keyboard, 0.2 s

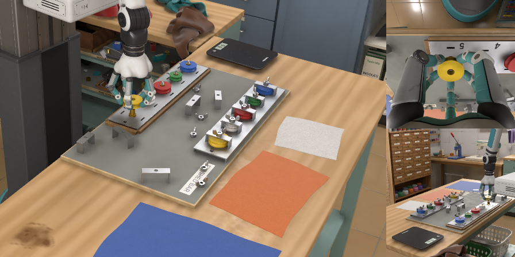R -111 917 1605, 0 100 0, 99 0 16, 49, tips 0 -33 146, 31 -10 146, 19 27 146, -19 26 146, -32 -10 146. Camera 997, 4 53 85, 100 -7 0

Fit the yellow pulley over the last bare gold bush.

> f1 x15
